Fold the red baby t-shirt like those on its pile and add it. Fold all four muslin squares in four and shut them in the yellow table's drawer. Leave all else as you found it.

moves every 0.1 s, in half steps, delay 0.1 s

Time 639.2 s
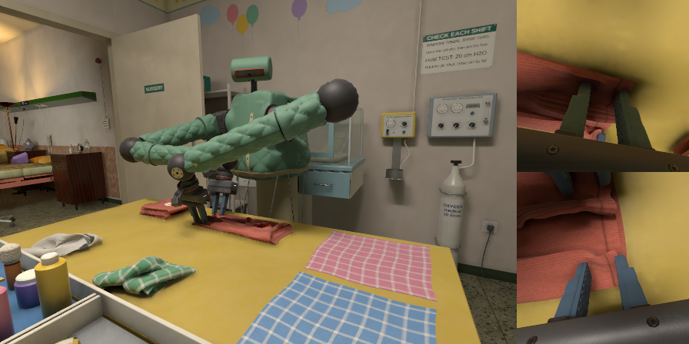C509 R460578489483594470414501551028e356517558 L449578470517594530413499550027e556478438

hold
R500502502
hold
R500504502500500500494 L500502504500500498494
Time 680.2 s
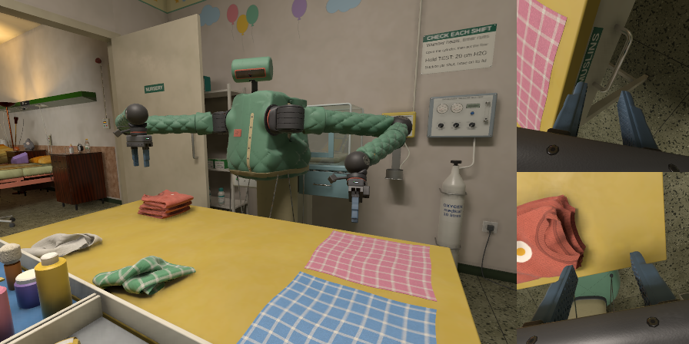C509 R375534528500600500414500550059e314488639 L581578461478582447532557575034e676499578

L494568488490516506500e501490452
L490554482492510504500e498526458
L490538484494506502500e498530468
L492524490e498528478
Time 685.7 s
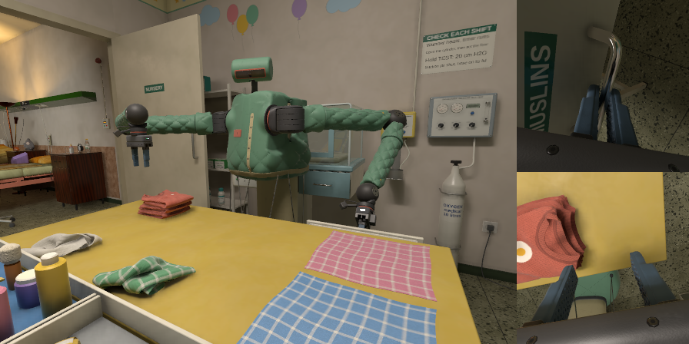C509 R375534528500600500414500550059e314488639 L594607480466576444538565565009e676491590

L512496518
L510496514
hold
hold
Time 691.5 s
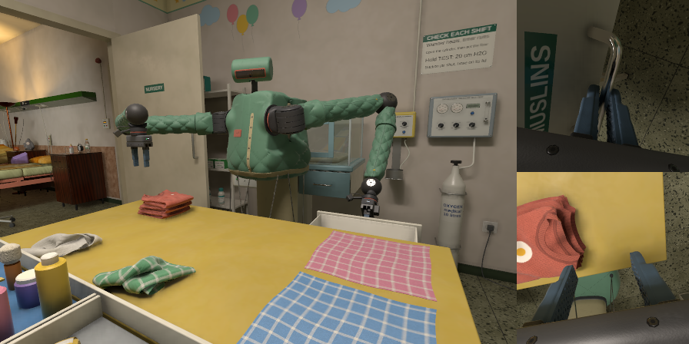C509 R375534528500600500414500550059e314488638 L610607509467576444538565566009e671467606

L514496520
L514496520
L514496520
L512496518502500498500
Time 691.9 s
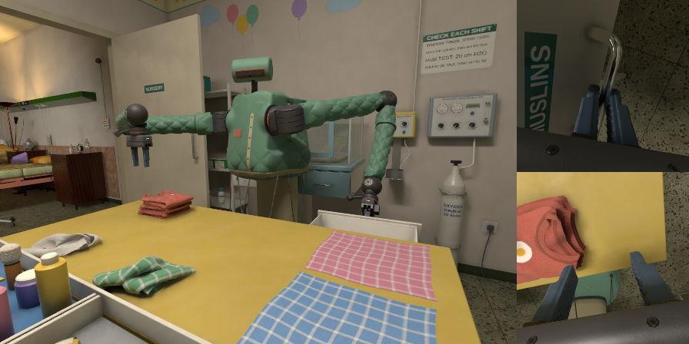C509 R375535528500600500414500550059e314488638 L612607511467576444538565566010e671465606

L512496518
L514496520
L514496522
L514496520
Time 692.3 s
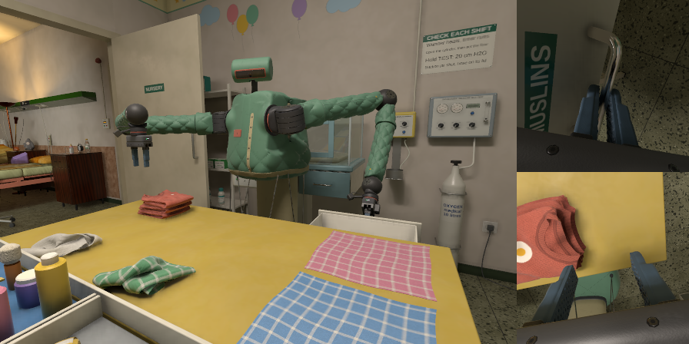C509 R375535528500600500414500550059e314488638 L613607513467576444538565566009e670463606

L514496520
L514496520
L514496520
L514496520
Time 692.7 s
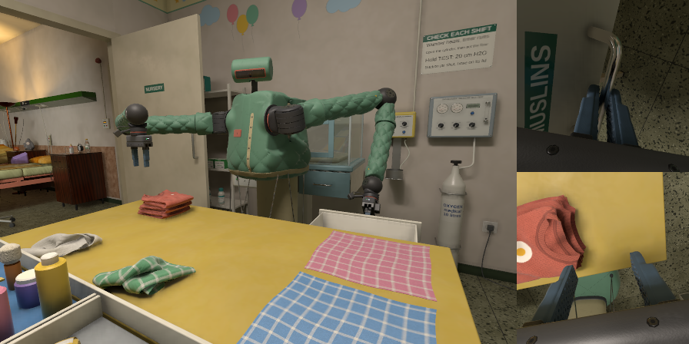C509 R375535528500600500414500550059e314488638 L614607516467576444538565566009e670461607

L514496520500500496500
L512496518
hold
L510496514
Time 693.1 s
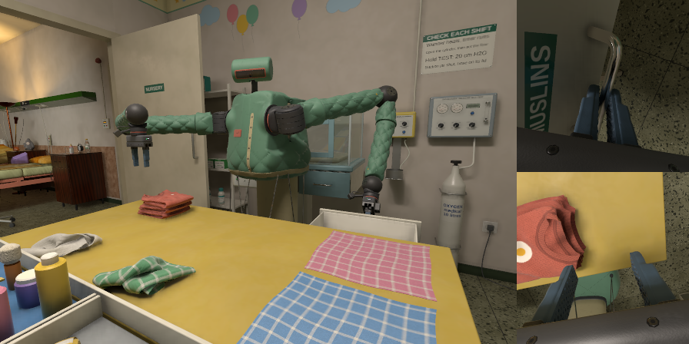C509 R375535528500600500414500550059e314488638 L615607517468576444538565566010e670459605

hold
hold
Le504476462
L502498502500500500500e500498490
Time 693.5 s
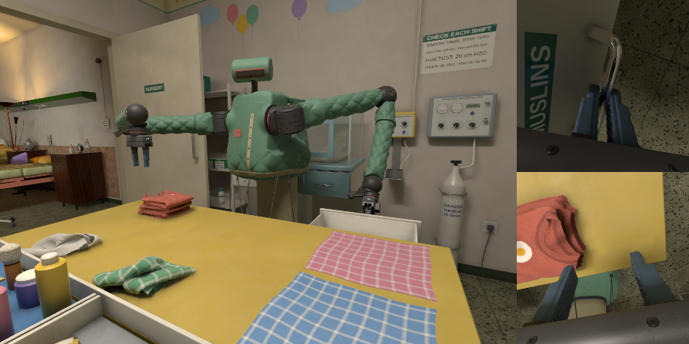C509 R375534528500600500414500550059e314488638 L615607518468576444538565566009e670459606

Le498502504
hold
hold
hold
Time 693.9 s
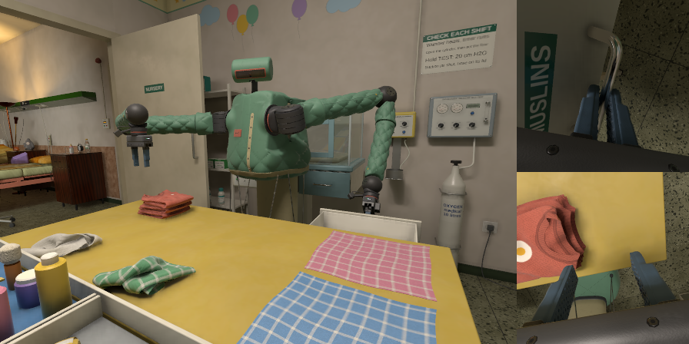C509 R375534529500600500414500550059e314488638 L616607518468576444538565566009e670459606

hold
hold
hold
L504496504500502498510e504484476
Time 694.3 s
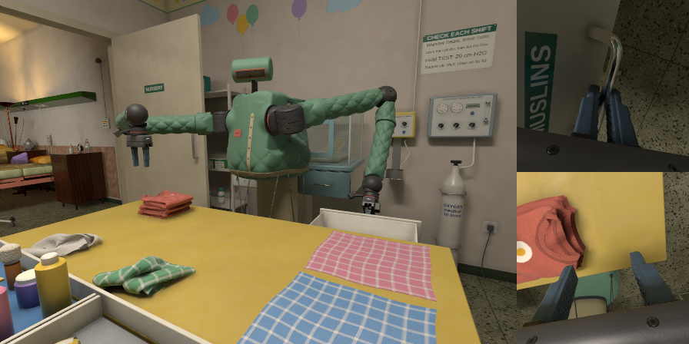C509 R375535528500600500414500550059e314488638 L616607518468576444538565566009e670459606

L506494508500502498520e504474464
L506494508e504474460
L504498506e504482460
L502498504e504488472
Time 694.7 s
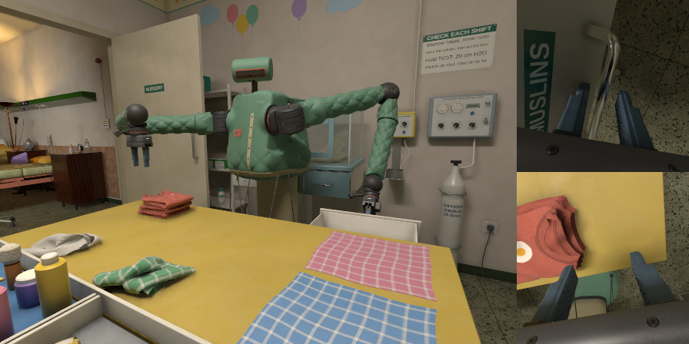C509 R375535528500600500414500550059e314488638 L616607519468577445539564566029e670456601

Le502496488
hold
hold
hold
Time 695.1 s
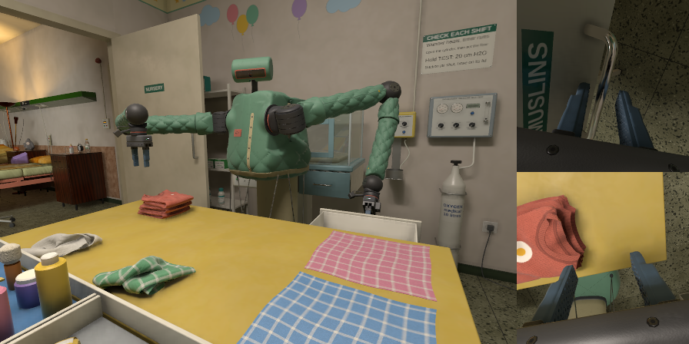C509 R375534528500600500414500550059e314488638 L616607519468577444539564566029e671454598

hold
L502498502
hold
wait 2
L506482512e496470484
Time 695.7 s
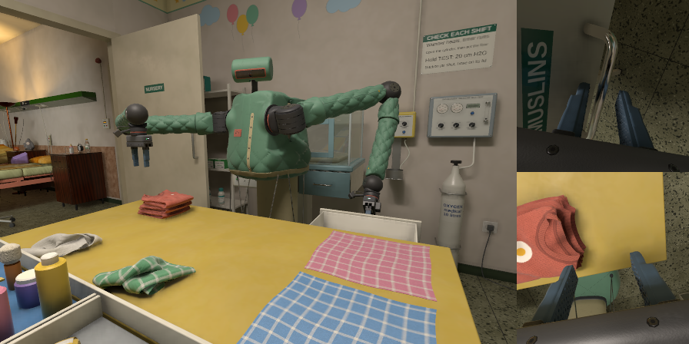C509 R375534528500600500414500550059e314488638 L617607519468577444539564566029e671455598

L510462522e488440466
L510436522502500500500
L510418514502500500503
L512410504502500498500
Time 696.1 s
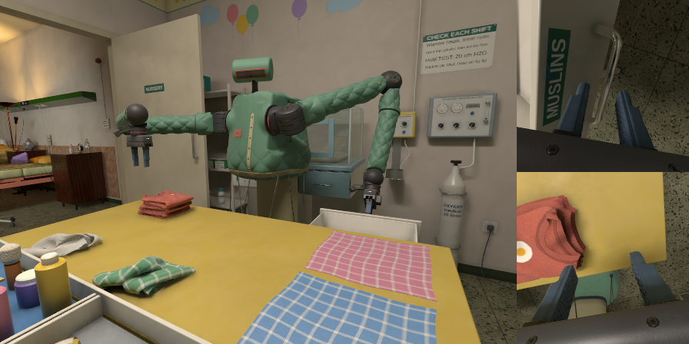C509 R375534528500600500414500550059e314488638 L618598522468577445539563567029e668443593

L518406496504500496504e449378449
L520410488506500496500e443378437
L522416484508500496500e437384427
L520422472508500496500e435398423
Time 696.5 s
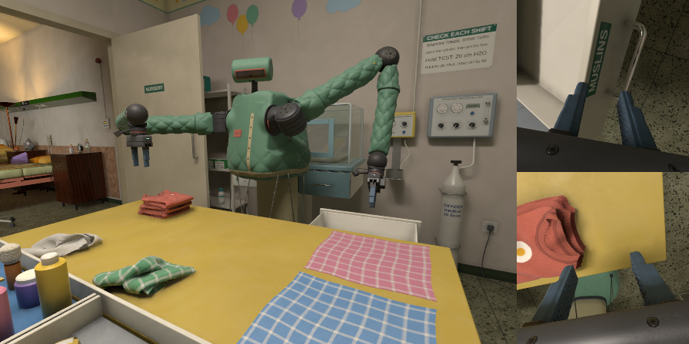C509 R375535528500600500414500550059e314488638 L622579520470580449541559569033e658418582

L515430456508500496500
L503446436506500496500e441430397
L491462422504500498500e453454403
L481470414502500498500e455468401
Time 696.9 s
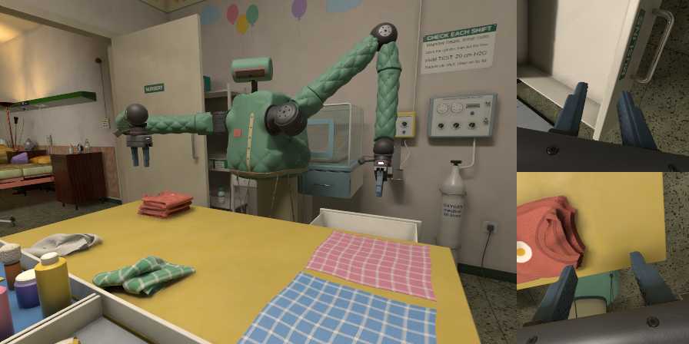C509 R375535528500600500414500550059e314488638 L624567509473584453543554573033e644399563

L477476416502500498500e463478420
L471478418502500498500e475486446
L469478418502500498500e486492470
L465474420504500498500e486492472
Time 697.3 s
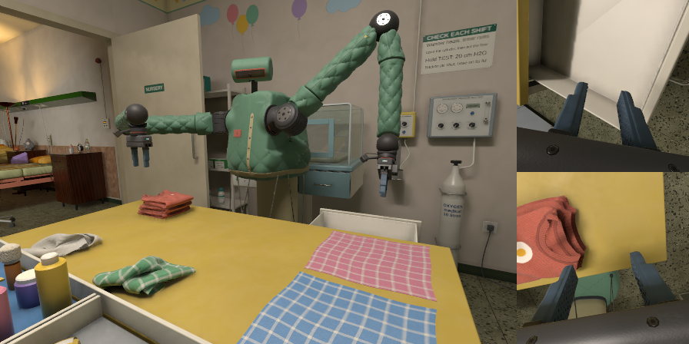C509 R375535528500600500414500550059e314488638 L618562491474586456543551574033e636393546

L459474422504500496500e484492470
L455472425504500496500e482492468
L453474427506500496500
L453472429506500496500
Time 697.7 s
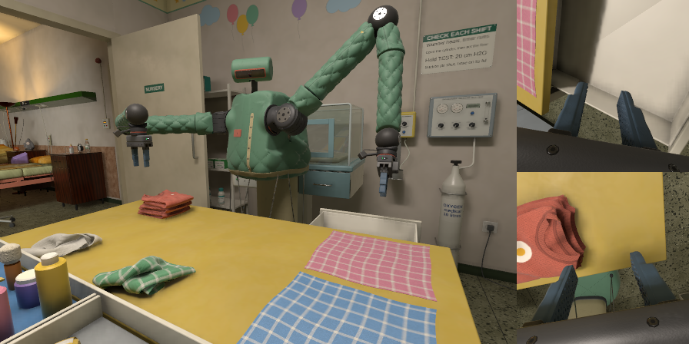C509 R375534528500600500414500550059e314488639 L610558475476588459545547576033e632391540

L451474433506500496500e471492456
L449474433506500496500e451484439
L447474433506500496500e423474417
L449476441506500496500e403470409
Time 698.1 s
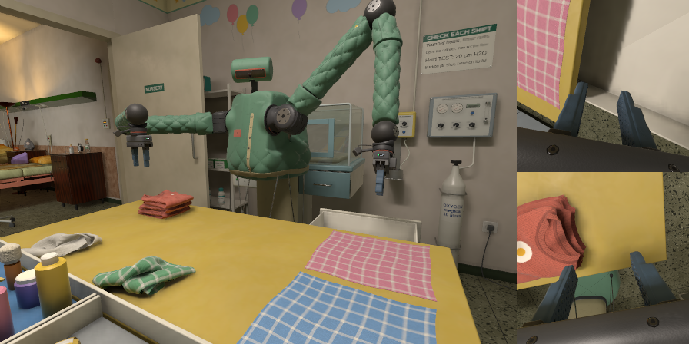C509 R375534528499600500414500550059e314488639 L599553460479591464546542578033e624388530

L453482453506500498500
L466486468504500498500
L476490480
L488492492500500500500
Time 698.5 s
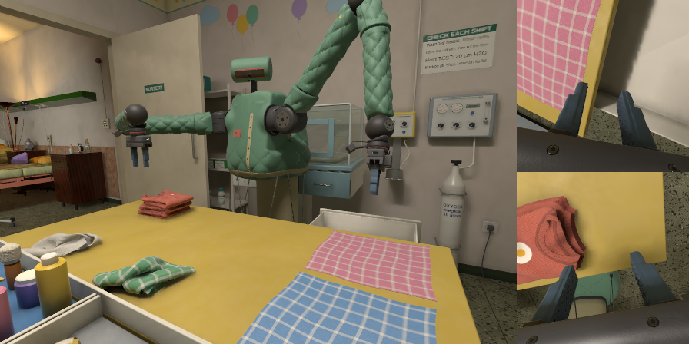C509 R375535528500600500414500550059e314487639 L590550450482593468547537580033e602381513

hold
hold
hold
hold
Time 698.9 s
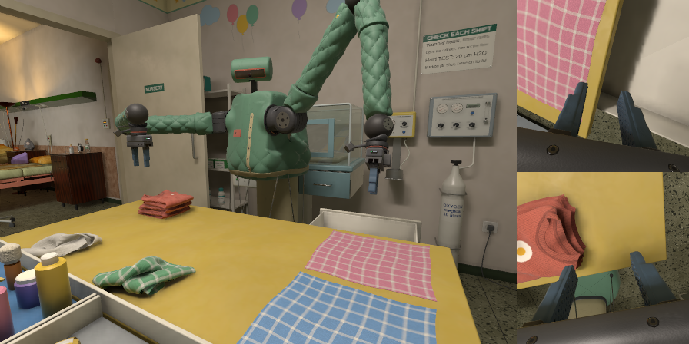C509 R375534529499600500414500550059e314487639 L589550449481593468547537580033e599380511

hold
L488488498498500502500
L476480490494500504500
L462470482490500504500e552510537
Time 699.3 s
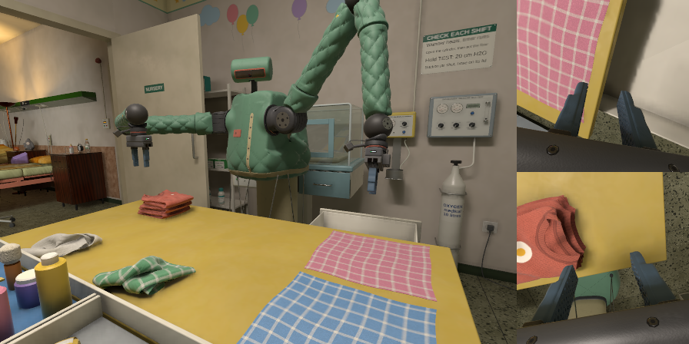C509 R375535528500600500414500550059e314487639 L588549448481592467547538580033e599380511

L456466481488500506500e577520551
L458464480490500506500e583528549
L464470482492500506500e595544547
L468474482492500504500e594552541
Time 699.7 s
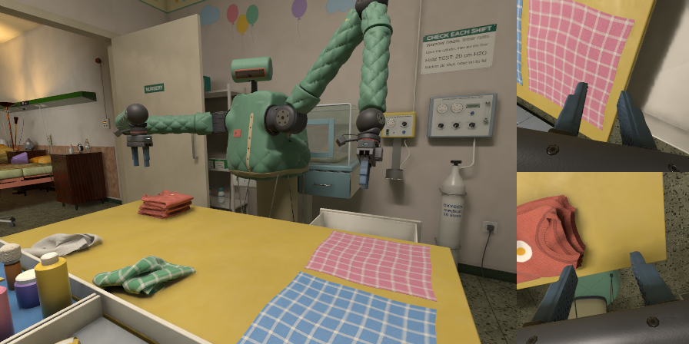C509 R375534529500600500414500550059e314487639 L579543444477589461545545577033e613383522

L462472480490500506500e588560537
L454464477490500506500e580562529
L450462477490500506500e572562519
L456464481490500506500e556554509
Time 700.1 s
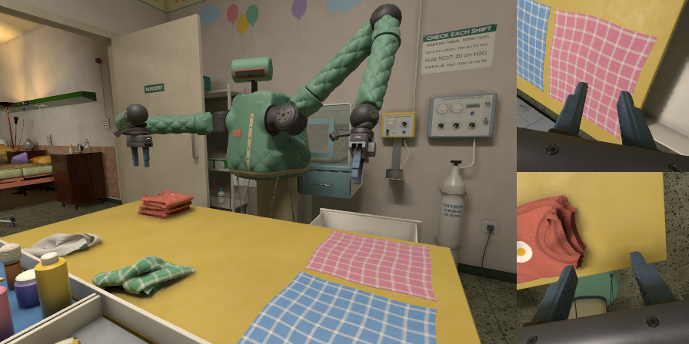C509 R375535528500600500414500550059e314488639 L570537439474586455543552574033e631393532

L466474484490500504500e540544500
L476482490494500504500e526534494
L486488494496500502500e516522490
L494492500
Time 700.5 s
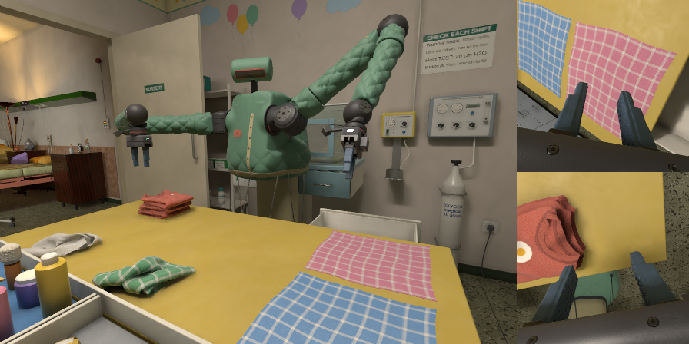C509 R375535528500600500414500550059e314488639 L564532436471582451542557571033e640401534

hold
L500496504
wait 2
L498498502500500502500
L494498502500500504500
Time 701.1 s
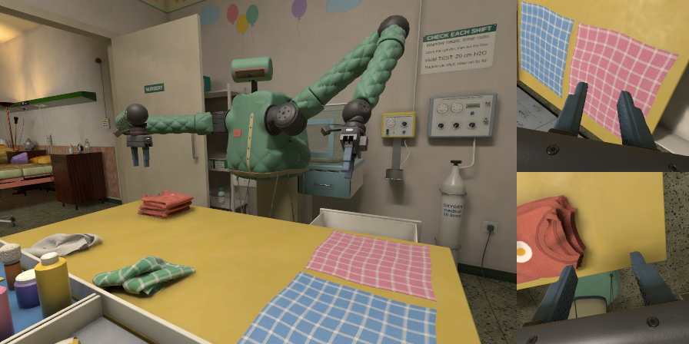C509 R375534528500600500414500550059e314487639 L564532435471582450542557571033e641402535

L490500502502500506500e506514486
L486502504502502508500e510520484
L482504504502502510500e514524482
L480504504502502512500e516530480
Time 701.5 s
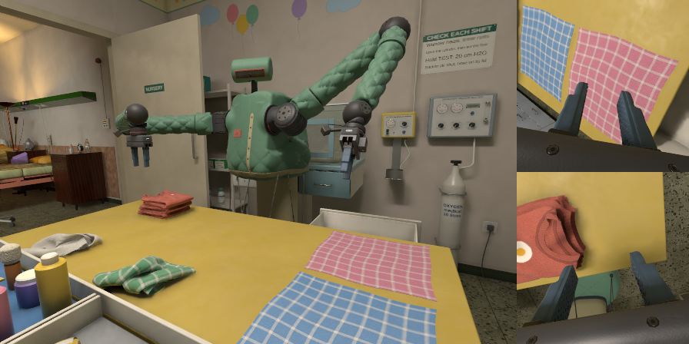C509 R375535528500600500414500550059e314488639 L562533435468581451540558571033e642404534

L474506502502502514500e518534478
L468506502502502516500e522540478
L466504500502504518500e524546476
L462502498502504522500e524550474
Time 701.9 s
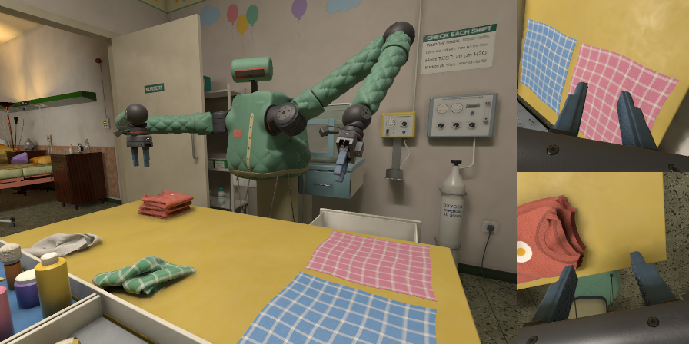C509 R375535528500600500414500550059e314488639 L556535435459579453535561572033e646410532

L456502499500502524500e524554472
L452502497500502524500e524560470
L450498495500502526500
L446494491500502528500e524570464
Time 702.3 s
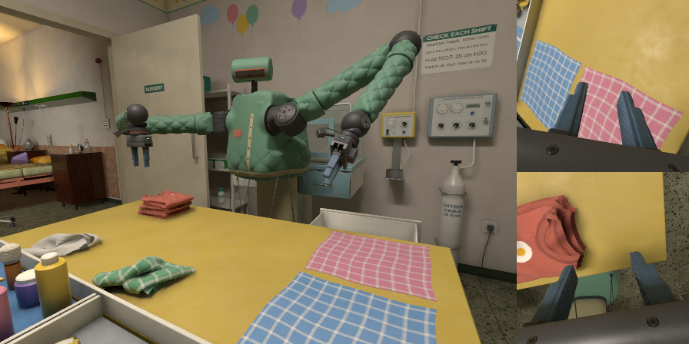C509 R375535528500600500414500550059e314488639 L548536434446571455526565572033e651420528

L444492489498502530500e524574462
L442492487498502530500e520576458
L440488483498500530500e513576456
L436486481496498530500e509578452
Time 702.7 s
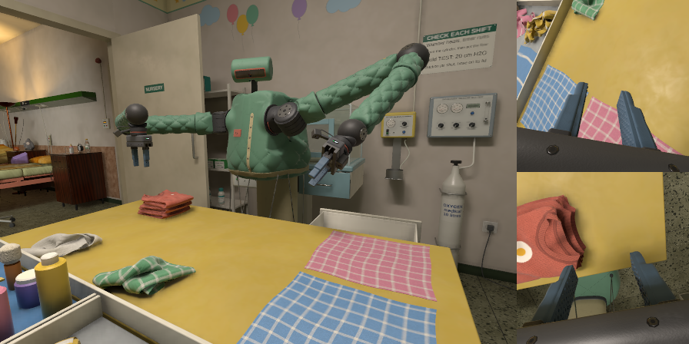C509 R375534528500600500414500550059e314487639 L536535431432558456513569571033e656434522

L436482479496496530500e505578450
L436482475496496530500e501582446
L436480471496494530500e495582442
L434482471496492528500e489584438
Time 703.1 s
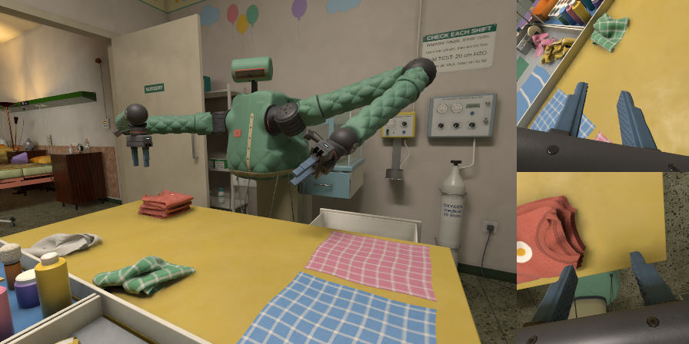C509 R375534528500600500414500550059e314487639 L522533426422542453496571570033e658450514

L434482469498490526500e483582436
L432484467498488524500e477582432
L432486467500488522500e469578430
L430488469500488518500e465576430
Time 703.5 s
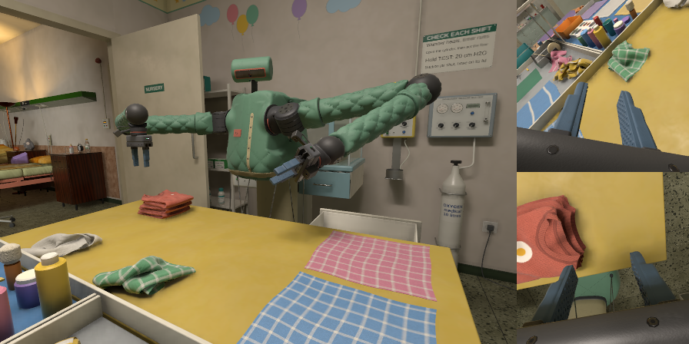C509 R375534528500600500414500550059e314487639 L508530419419525448478570568033e656466502

L426490469502488514500e457572427
L426496471504486510500e449566425
L422498475506488508500e443562423
L418502481508488504500e437560425
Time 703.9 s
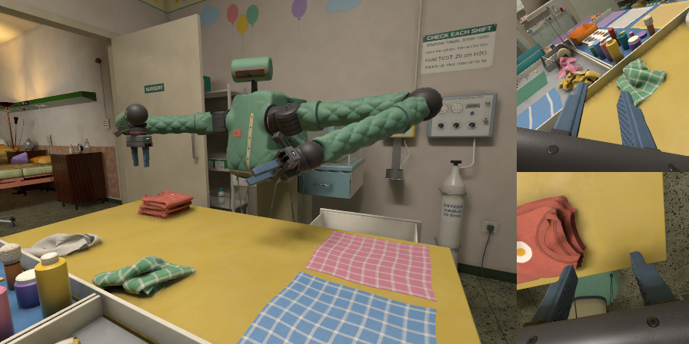C509 R375534528500600500414500550059e314487639 L493529411421518441465565567033e648480489

L416502487508490498500e431554425
L414506495510492494500e425548425
L410508501512496490500e419538425
L408510509512498488500e413530427
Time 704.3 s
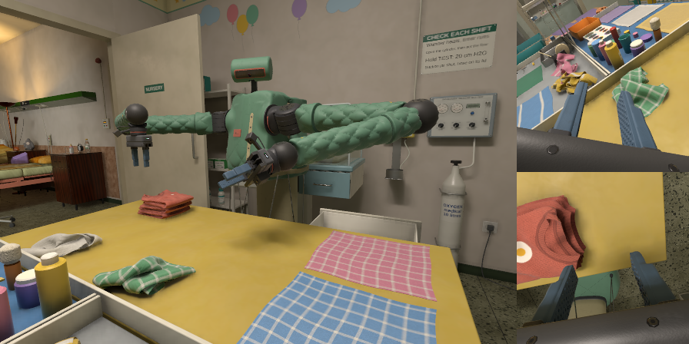C509 R375534528500600500414500550059e314487639 L475530408426522437460561568033e635490475

L404510517512500484500e407522427
L406510525512504480500e409516433
L406508535512508476500e403506435
L413510543512510474500e405502441
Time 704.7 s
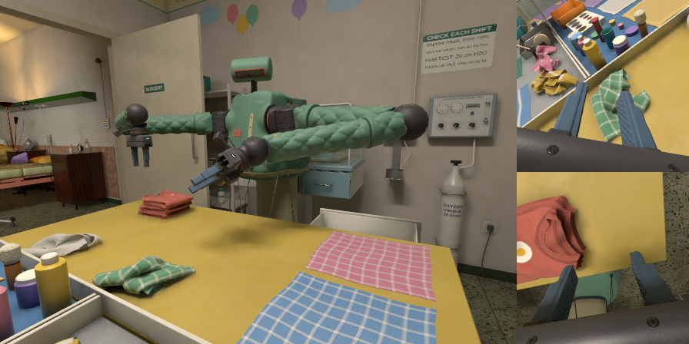C509 R375535528500600500414500550059e314487639 L455533410429536440467559574033e618495461

L413506551512512472500e397490441
L421508553512514470500
L429504553512516466500
L443506549512516464500e408468459
